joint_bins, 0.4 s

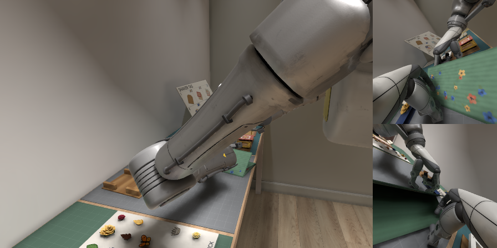R joints 10 69 -46 111 62 -13 -8, 529 -337 10, 22 21 -95, 70 65 30, 14, tips 16 29 123, 17 72 124, 7 47 80, -11 44 71. L joints 48 10 -86 87 -5 -45 71, 533 -228 20, 22 -23 -95, -65 69 -32, 14, tips 16 -29 122, 18 -71 123, 7 -47 80, -11 -43 71. Torso joints 785. Camera 97 541 426, 55 -79 -27, -83 -56 -4

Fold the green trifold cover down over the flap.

81 76 194 136 42 78 185 45 129 128 127 129 128 127 128 128 128 128 128 128 128 128 128 129 128 127 128 45 128 128 128 128 128 128 128 128 128 128 128 128 128
